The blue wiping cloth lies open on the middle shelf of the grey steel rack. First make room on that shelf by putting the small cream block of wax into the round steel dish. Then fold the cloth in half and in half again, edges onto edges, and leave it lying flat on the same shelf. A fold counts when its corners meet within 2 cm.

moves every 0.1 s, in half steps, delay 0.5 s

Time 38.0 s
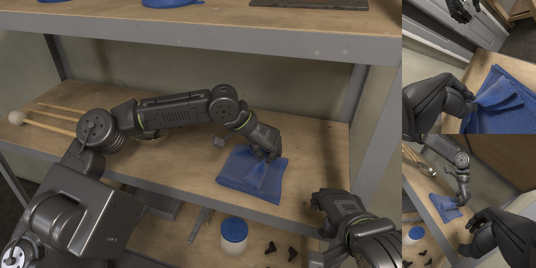C537 R549613333500593537502463593032t513517604i517562605m504561605r490562602l477563592e562638249 L538627387517594528410503544001t512471605i518457606m504457606r489462603l477460592e438599386

hold
Lt506459475i496526485r500499500
Lt504469485i498515492m500504496r499492501l497493501
Lt501496498i500491501m500488500r498480502l497482502
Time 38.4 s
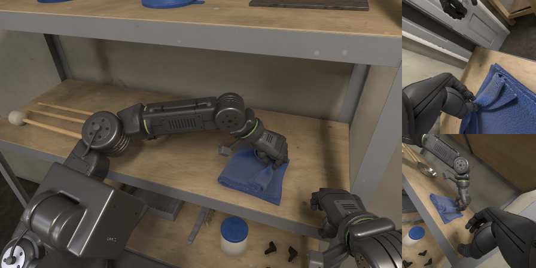C537 R549613333500593537502463593032t513517604i517562605m504561605r490562602l477563592e562638249 L540629386518594529410503544001t512471605i518457606m504457606r489462603l477460592e439600386

Lt500518500i500475500m500478500r500474500l499474501
Lt500524501i500477499m500476499r500478499l502477499
Lt500522500i499481498r502488498
Lt500509499i500493498m500493499r501493499l502494498
Lt500502500i500499500l501497499
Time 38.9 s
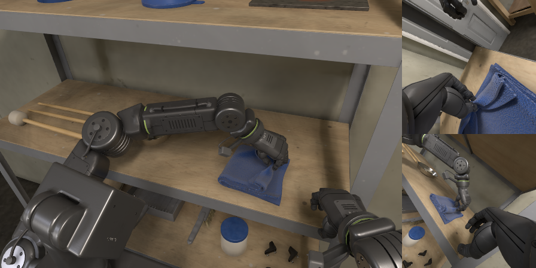C537 R549613333500593537502463593032t513517604i517562605m504561605r490562602l477563592e562638249 L540629386518594529410503544003t512470604i518455606m503455606r489457603l476456593e439600386

Lt500499500
hold
hold
hold
